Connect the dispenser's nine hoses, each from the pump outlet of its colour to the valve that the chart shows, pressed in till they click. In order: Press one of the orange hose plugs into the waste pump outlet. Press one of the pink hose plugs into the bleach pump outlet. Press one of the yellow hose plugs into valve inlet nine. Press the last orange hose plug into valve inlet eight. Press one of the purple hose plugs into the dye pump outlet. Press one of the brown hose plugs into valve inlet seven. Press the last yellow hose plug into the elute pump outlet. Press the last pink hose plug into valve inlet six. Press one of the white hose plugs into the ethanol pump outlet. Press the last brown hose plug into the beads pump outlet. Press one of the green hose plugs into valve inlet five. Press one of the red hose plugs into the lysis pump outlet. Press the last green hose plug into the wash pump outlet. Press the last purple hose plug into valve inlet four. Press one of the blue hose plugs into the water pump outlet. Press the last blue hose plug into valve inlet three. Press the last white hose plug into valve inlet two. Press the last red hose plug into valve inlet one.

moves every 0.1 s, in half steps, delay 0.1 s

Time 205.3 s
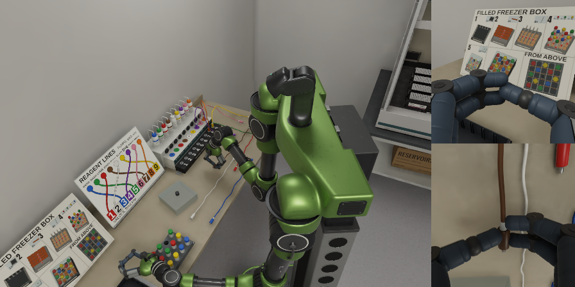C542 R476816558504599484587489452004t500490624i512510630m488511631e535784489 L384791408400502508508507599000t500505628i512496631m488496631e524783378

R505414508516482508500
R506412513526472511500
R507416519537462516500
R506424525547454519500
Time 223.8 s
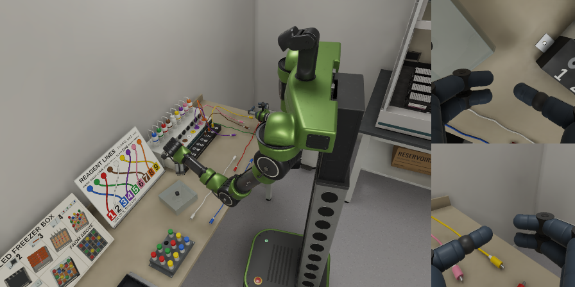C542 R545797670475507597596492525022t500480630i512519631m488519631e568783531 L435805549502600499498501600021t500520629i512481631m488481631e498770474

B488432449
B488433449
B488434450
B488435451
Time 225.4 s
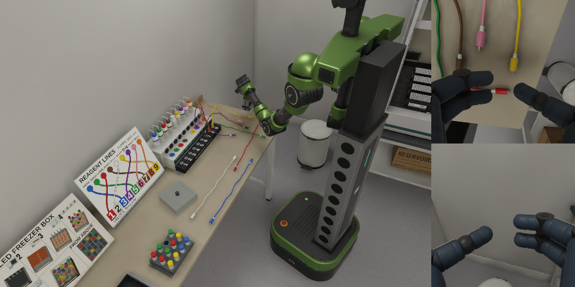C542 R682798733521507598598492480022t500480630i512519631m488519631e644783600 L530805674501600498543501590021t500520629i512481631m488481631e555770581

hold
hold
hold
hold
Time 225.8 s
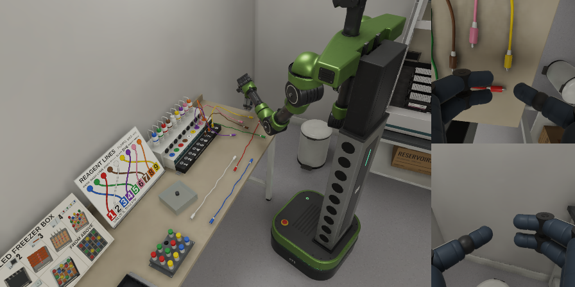C542 R684797733521506597597492479022t500480630i512519631m488519631e646783601 L531805675501600498544501590021t500520629i512481631m488481631e557770583

hold
L502504501
L501510505
L500524507500498500500
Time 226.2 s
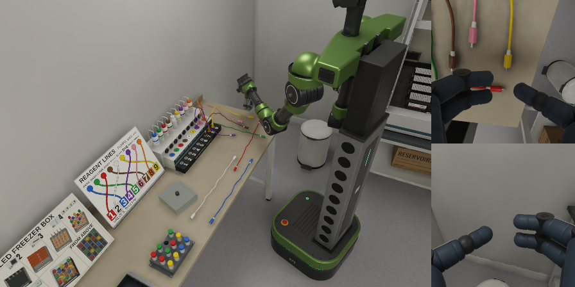C542 R684797733521507597597492479022t500480630i512519631m488519631e646783601 L531806675501600498544501590021t500520629i512481631m488481631e557770583

L501538510
L500550507
L501552505
L502546501502500501500
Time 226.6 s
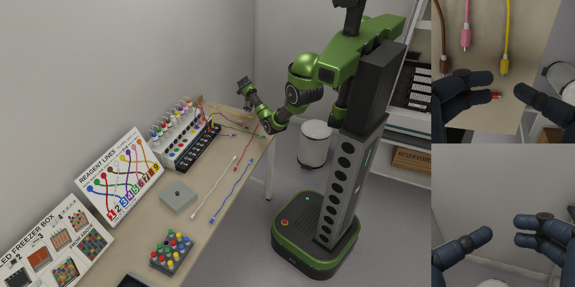C542 R684797733521507597597492479022t500480630i512519631m488519631e646783601 L531812677501600498543501590021t500520629i512481631m488481631e557769584

L503534499
L501520498
hold
hold
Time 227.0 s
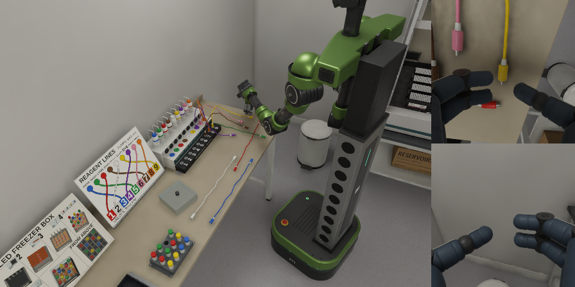C542 R684797733521507597597492479022t500480630i512519631m488519631e646783601 L532817677501600499543501590021t500520629i512481631m488481631e557770583

L499500497
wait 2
L499504497497500493500
L499512497495500490500
L497524498493500484500
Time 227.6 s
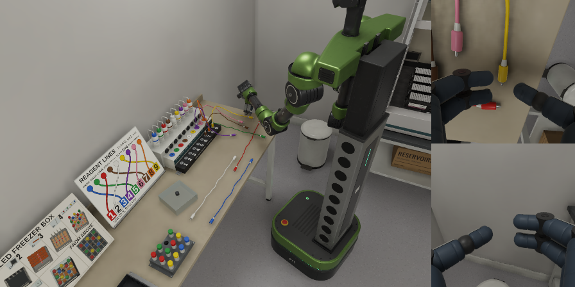C542 R684797733521507597597492479022t500480630i512519631m488519631e646783601 L532818677501600498543501590021t500520629i512481631m488481631e557770583

L497536498492500483500
L498544496494500487500
L499544497
L500542496
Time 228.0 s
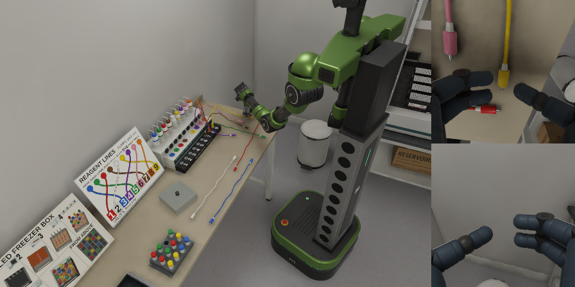C542 R684797733521507597597492479022t500480630i512519631m488519631e646783601 L531823677510599494543501590021t500520629i512481631m488481631e555767586

L502536497
L501530498
L501524498
hold
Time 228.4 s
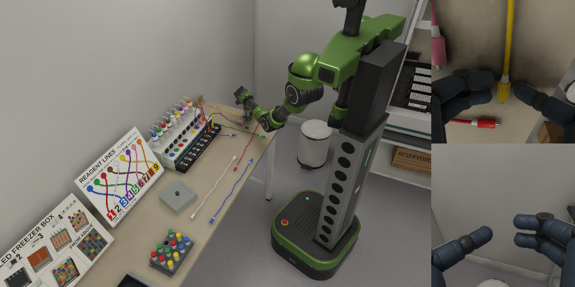C542 R684797733521507597597492479022t500480630i512519631m488519631e646783601 L531829677511599493543501590021t500520629i512481631m488481631e554767586

L499512497
Lt500497502i500504501m500505500
hold
Lt500497502m500505500
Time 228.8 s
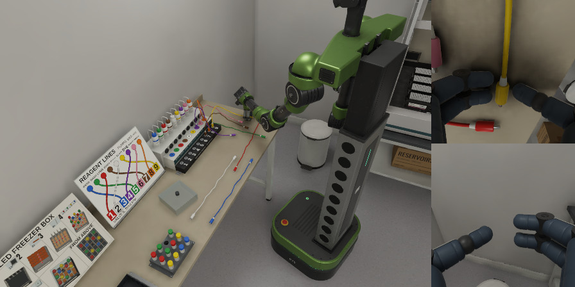C542 R684797733521506597597492479022t500480630i512519631m488519631e646783601 L532830677511599494543501590019t500518628i512482629m488482631e554766587

Lt500497502i500504501m500505500
Lt500497502i500504501m500505500
Lt500499502i500504501m500501500
Lt500503501i500504500
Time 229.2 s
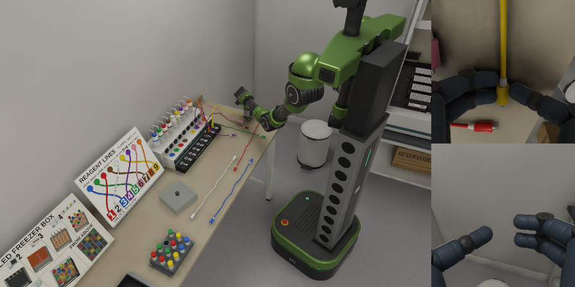C542 R684797733521507597597492479022t500480630i512519631m488519631e646783601 L531830678511599495543500590009t500514628i512487630m488487631e554766587

Lt500497499i500502499m500504498
Lt500488493i500508496m500512494
Lt500480486i500514491m500518489
Lt500480485i500516491m500519488
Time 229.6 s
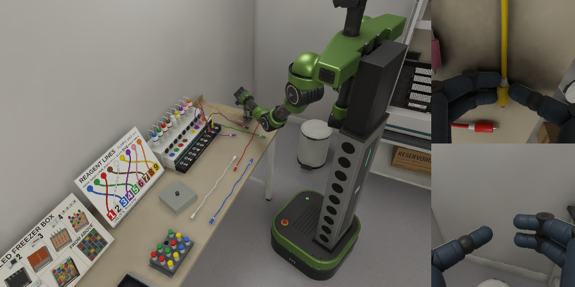C542 R684797733521507597597492479022t500480630i512519631m488519631e646783601 L531830678511599494543500590007t500513627i512490629m488488631e554766587

L501508494498502499500i500515491
L501502494t500482487i500515492
L501492494
L501482494
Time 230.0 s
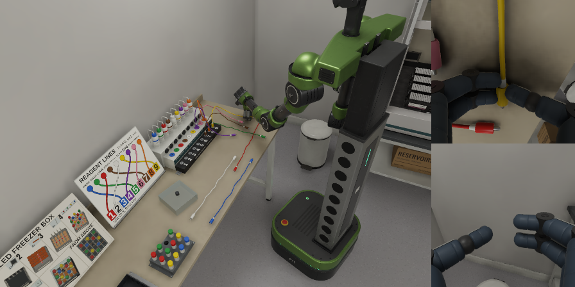C542 R684797733521507597597492479022t500480630i512519631m488519631e646783601 L531830677511599494543501590004t500511625i512490628m488489630e554766587

L500468496
L499458497
L499452497
L499456497
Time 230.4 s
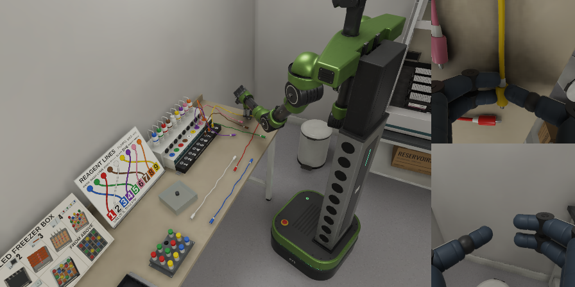C542 R684797733521507597597492479022t500480630i512519631m488519631e646783601 L531827677511599493544501590004t500510625i512489629m488488631e554767586

L501464498
L501476498
hold
hold
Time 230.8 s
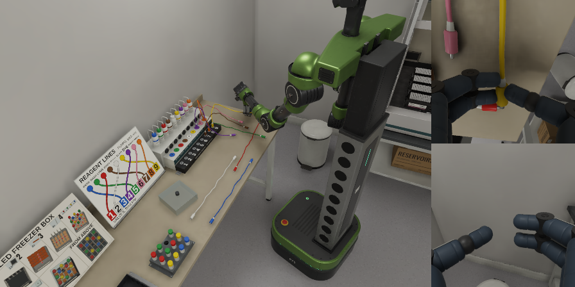C542 R684797733521507597597492479022t500480630i512519631m488519631e646783601 L531821677511599493544501590004t500510625i512489629m488488631e554767586

hold
hold
L499488497
L499478497
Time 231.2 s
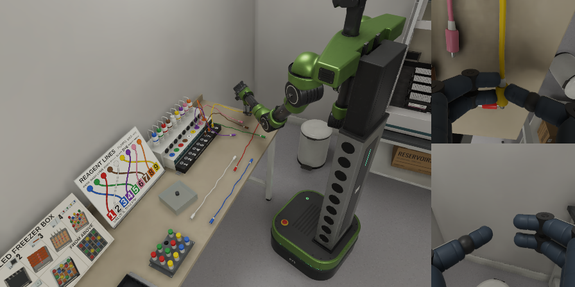C542 R684797733521507597597492479022t500480630i512519631m488519631e646783601 L531820677511599493544501590004t500510625i512489629m488488631e554767586

L498460496
L493444496504500500500
L481430489510504503500
L467422478516510508500
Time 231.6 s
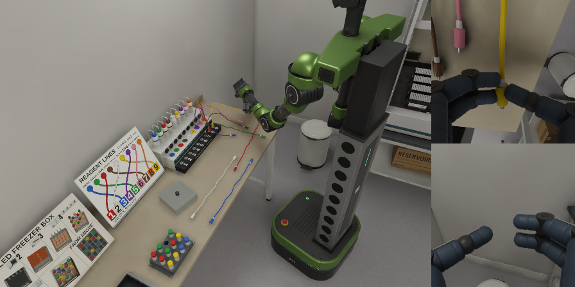C542 R684797733521507597597492479022t500480630i512519631m488519631e646783601 L531814677511599495544500590004t500510625i512489629m488488631e554767586

L446424462525518513500
L426432448534524521500
L405444433542528528500
L393454421548532533500
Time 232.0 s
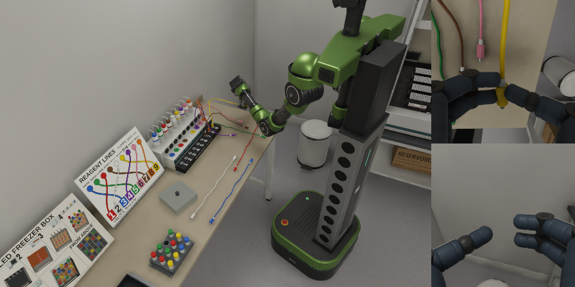C542 R684797733521507597597492479022t500480630i512519631m488519631e646783601 L522802672503600508552491585004t500510625i512489629m488488631e553769581

L387460413550534537500
L384464406550534542500
L383466403549532543500
L384470402547530545500
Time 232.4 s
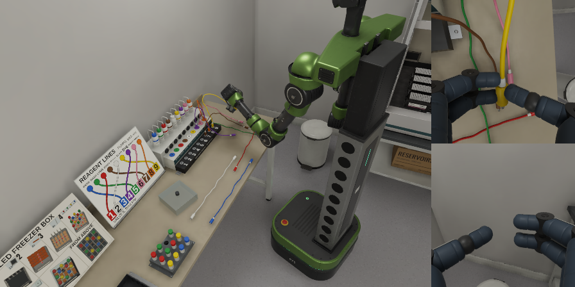C542 R684797733521506597597492479022t500480630i512519631m488519631e646783601 L503796659487592536569482570004t500510625i512489629m488488631e552775567

L385472400546526547500
L386476398546524547500
L388478395546520547500
L392482392545518549500
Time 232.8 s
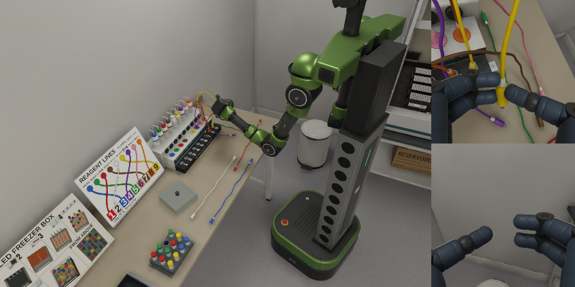C542 R684797733521506597597492479022t500480630i512519631m488519631e646783601 L484791644474575561583485554004t500510625i512489629m488488631e552779555

L395486387545514549500
L399488385545510549500
L404490381546506547500
L409494380546502547500
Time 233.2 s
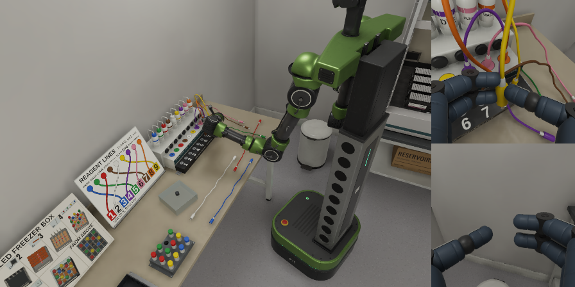C542 R684797733521506597597492479022t500480630i512519631m488519631e646783601 L467788627463548579589495545004t500510625i512489630m488488631e551780547

L419500387544500543500
L427504404541496541500
L438514437534494532500
L448520473527494526500
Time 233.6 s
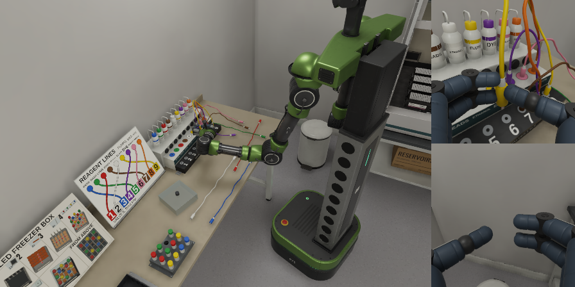C542 R684797733521506597597492479022t500480630i512519631m488519631e646783601 L453788610455518588589505545003t500509625i512489630m488488631e548780541

L459530517517494518500
L469536551510496511500
L477542573
L481542577
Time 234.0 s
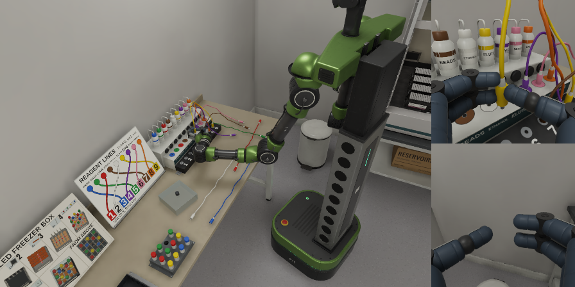C542 R684797733521506597597492479022t500480630i512519631m488519631e646783601 L446793613452505588587509548003t500509624i512489630m488488631e543778542

L485538568
L487530556
L493522538
L495514523
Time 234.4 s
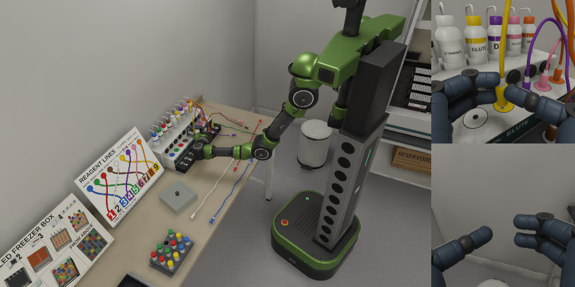C542 R684797733521506597597492479022t500480630i512519631m488519631e646783601 L443799623452504587587509548003t500509624i512489630m488488631e537775546

hold
hold
hold
hold
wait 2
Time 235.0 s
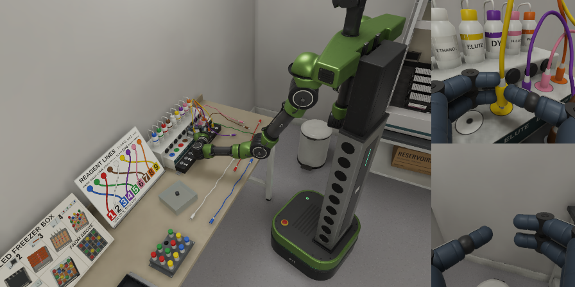C542 R684797733521506597597492479022t500480630i512519631m488519631e646783601 L443800626452505587587509548003t500509624i512489630m488488631e536774548

hold
L503496499
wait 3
L497504505
L493508512499502502500
L491512515
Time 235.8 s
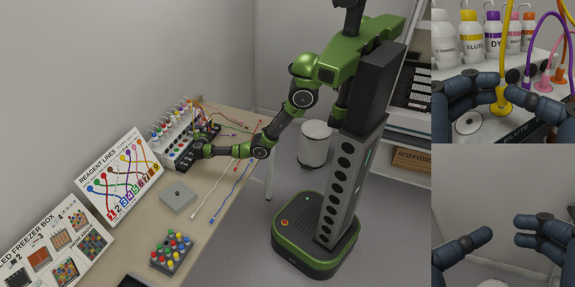C542 R684797733521506597597492479022t500480630i512519631m488519631e646783601 L443800626452505587587509548003t500509624i512489630m488488631e536774548

L492512514
L495512511
L498510508
L500510504
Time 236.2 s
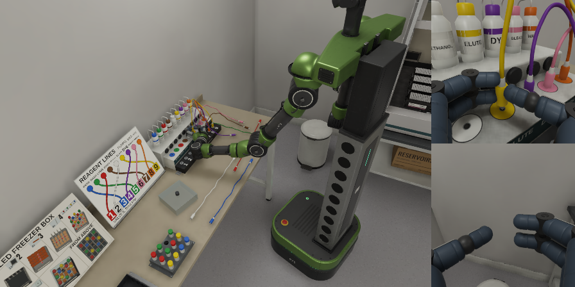C542 R684797733521506597597492479022t500480630i512519631m488519631e646783601 L441802628452505588588510547003t500509624i512489630m488488631e532772549

L500510500
L503514499
L503520499
L503526499
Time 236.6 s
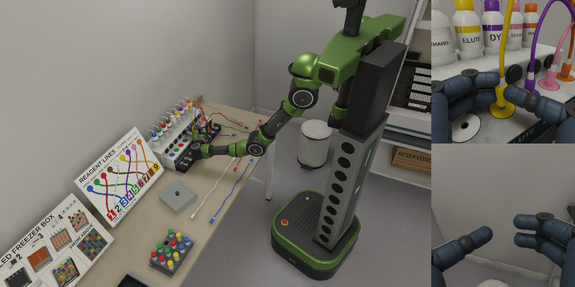C542 R684797733521506597597492479022t500480630i512519631m488519631e646783601 L441804629452504588588510547003t500509624i512489630m488488631e531771550

L503532499
L503536499
L503540499
hold
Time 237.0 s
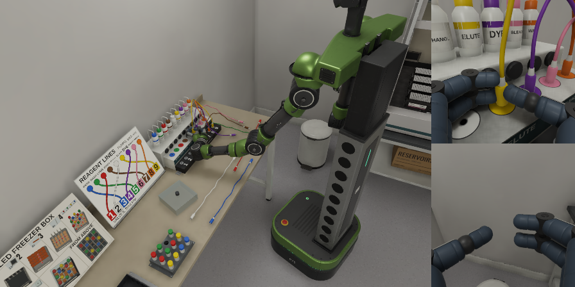C542 R684797733521506597597492479022t500480630i512519631m488519631e646783601 L441806629452504588588510547003t500509624i512489630m488488632e529770550

hold
L504520498t500484490i500517489
L504508498
L503500499
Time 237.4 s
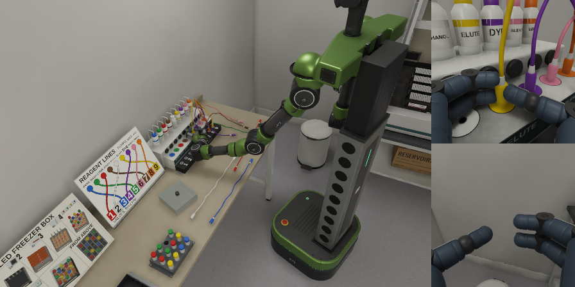C542 R684797733521506597597492479022t500480630i512519631m488519631e646783601 L441806629452504588587511547003t500509624i512489630m488488631e528769550

L503496499
L503494499
hold
hold
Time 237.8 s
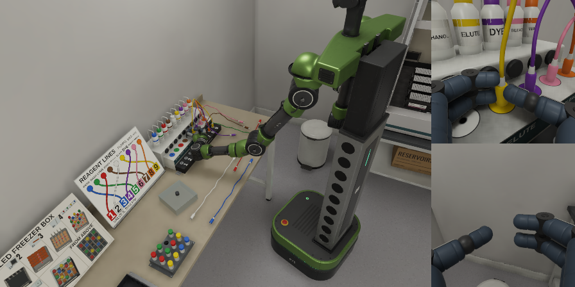C542 R684797733521506597597492479022t500480630i512519631m488519631e646783601 L441806629452505588588510547003t500509624i512489630m488488632e530771550

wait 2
Lt500486491i500515490m500518488
Lt500495498i500506495m500508493
Lt500507504i500496500m500497498
Lt500511505i500492500m500493499
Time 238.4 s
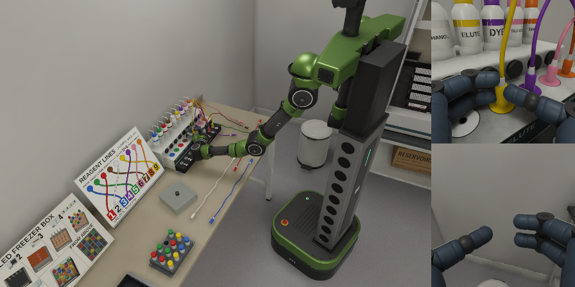C542 R684797733521506597597492479022t500480630i512519631m488519631e646783601 L441805629452505588588510547004t500509625i512488630m488487632e531771550

Lt500512505i500492500m500493499
Lt500510504
Lt500503501i500498500m500498500
L501500498
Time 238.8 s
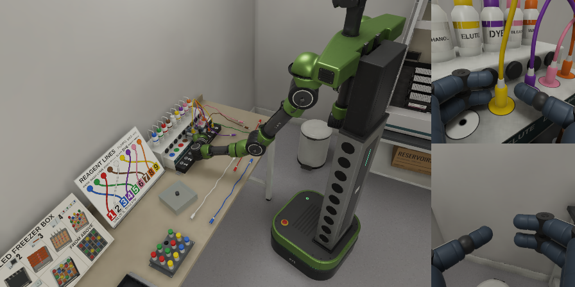C542 R684797733521506597597492479022t500480630i512519631m488519631e646783601 L441805629452505588588510547024t500521630i512480630m488480631e531771550

L503498495m500501500
L505496491
L508492484t500499500
L512484472
L517472457
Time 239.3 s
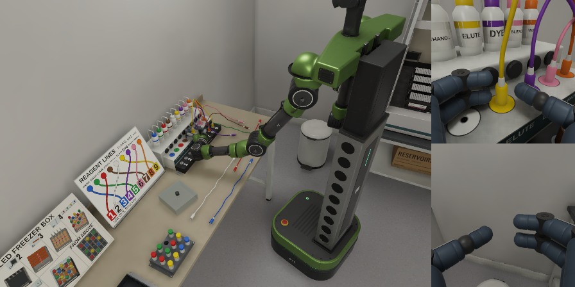C542 R684797733521506597597492479022t500480630i512519631m488519631e646783601 L441805628452505588588510547023t500521630i512480630m488481630e531772549

L522460441
L526446427
L530436420501500498500
L537434427496502495500
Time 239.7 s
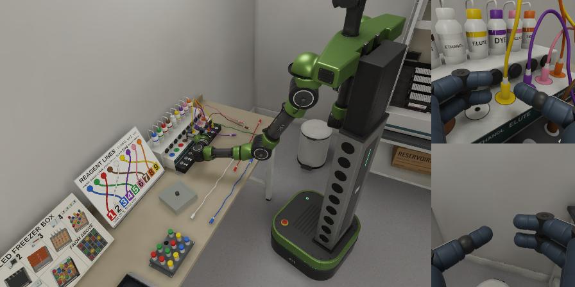C542 R684797733521506597597492479022t500480630i512519631m488519631e646783601 L444799620452505588588510547022t500520630i512481630m488481630e538775545

L546438448488502488500
L557452483477504479500
L570468524468506469500
L581486559458504461500
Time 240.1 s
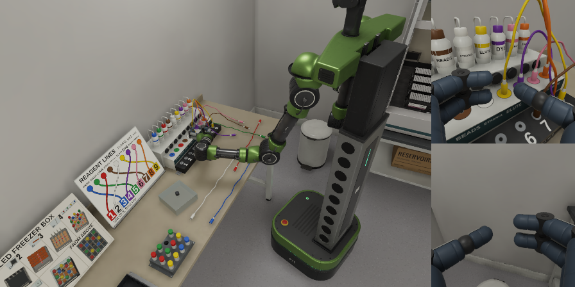C542 R684797733521506597597492479022t500480630i512519631m488519631e646783601 L451790610453512588589507546022t500520630i512481630m488481630e546779541

L593500587451502454500
L599510602447498449500
L605516613443494447500
L606520614443490447500
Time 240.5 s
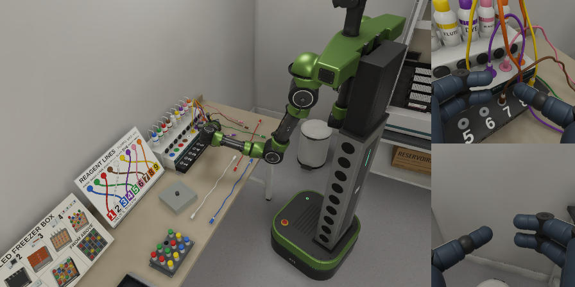C542 R684797733521506597597492479022t500480630i512519631m488519631e646783601 L464790622462544581590497544022t500520630i512481630m488481630e551780545

L608522615442486446500
L609526613442482446500
L611528614439478447500
L613530611438474448500
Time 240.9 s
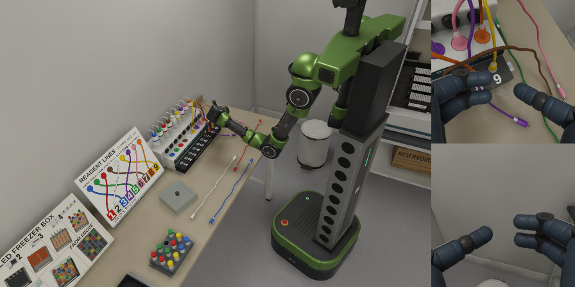C542 R684797733521507597597492479022t500480630i512519631m488519631e646783601 L481795640475577559584487552022t500520630i512481630m488481630e550779554

L614532604434470451500
L611534595434468455500
L605538585438468460500
L592544568444470469500
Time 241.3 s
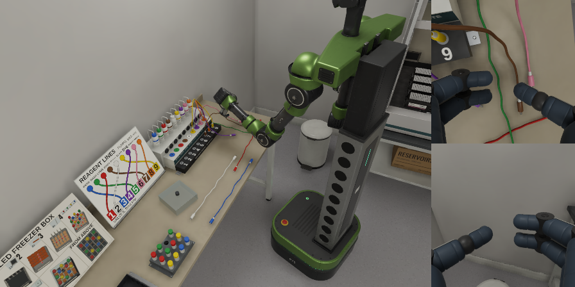C542 R684797733521507597597492479022t500480630i512519631m488519631e646783601 L499801657493596525571487569022t500520630i512481630m488481630e547773569

L577552551453474476500
L555556533465480484500
L535558519478488489500
L519552507
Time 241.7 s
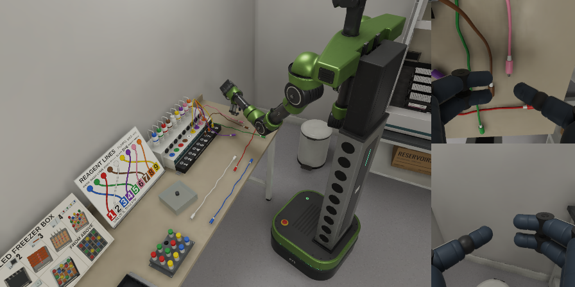C542 R684797733521507597597492479022t500480630i512519631m488519631e646783601 L513809666507600497559498581022t500520630i512481630m488481630e546767582

L509542501
L504530498
L502516497500500500500
hold
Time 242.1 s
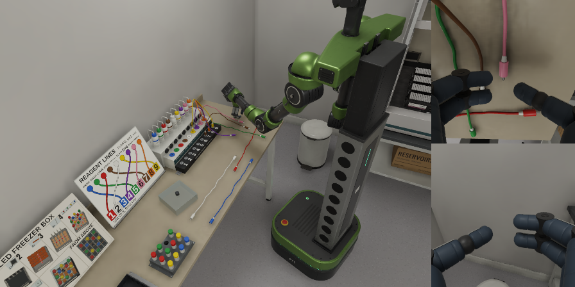C542 R684797733521507597597492479022t500480630i512519631m488519631e646783601 L515817667509599493557501582022t500520630i512481630m488481630e547766584

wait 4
L499498497
hold
hold
L499504497495496504500
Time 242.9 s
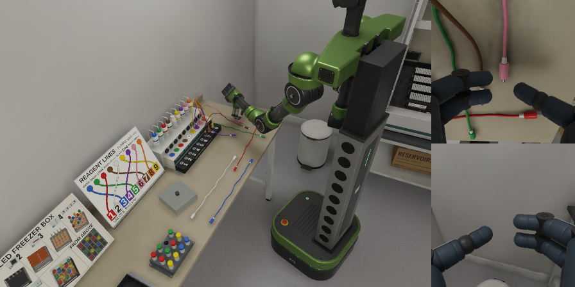C542 R684797733521507597597492479022t500480630i512519631m488519631e646783601 L515818667509599492557501582022t500520630i512481630m488481630e547766584

L498510499489494507500
L498524499485492510500
L498534499485490510500
L498542499489494507500
